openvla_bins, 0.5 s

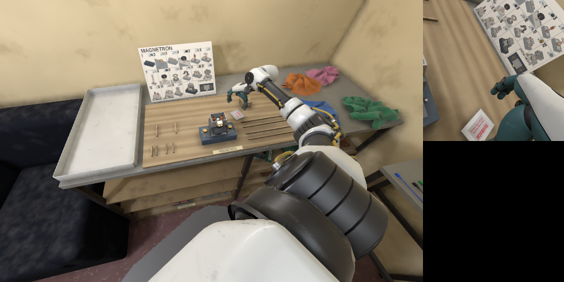R 133 -193 837, 0 60 80, -74 -54 40, 80, tips 15 0 124, 24 94 125, 7 94 125, -10 40 66, -22 39 59. Base. Head -41 53. Camera 677, 0 -60 -80

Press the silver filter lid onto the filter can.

139 139 171 127 159 170 211 128 128 128 128 128 128 128 128 128 128 128 128 128 128 128 128 128 128 128 128
